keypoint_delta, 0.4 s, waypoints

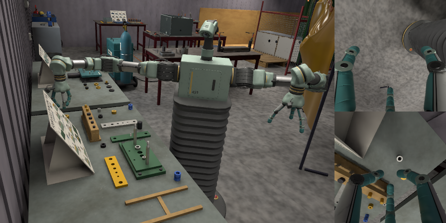R -555 626 1388, 1 100 0, -52 1 85, 35, tips 0 -25 147, 22 13 147, -22 13 147. L 610 525 1124, 0 100 0, -100 0 10, 142, tips 0 82 147, 71 -41 147, -71 -41 147. Base. Camera 753, 3 41 91, 100 -7 0

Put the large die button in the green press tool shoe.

R455560498498501501498500501t500500500i500499500m501500500 L500500500 B500500500
